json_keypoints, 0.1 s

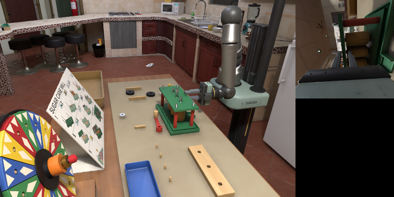R 450 278 131, 100 -1 0, 0 0 -100, 22. Base. Camera 854 1173 592, -20 -87 -45, -98 22 1
{"arm": {"points": [329.8, 278.4, 130.6, 449.7, 277.5, 152.1, 449.9, 277.7, 110.2]}, "base": [0.0, 0.0, 0.000]}

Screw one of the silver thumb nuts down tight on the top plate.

{"arm": {"points": [302.7, 277.6, 137.1, 422.8, 278.9, 157.2, 422.5, 278.9, 115.4]}, "base": [0.0, 0.2, 0.000]}
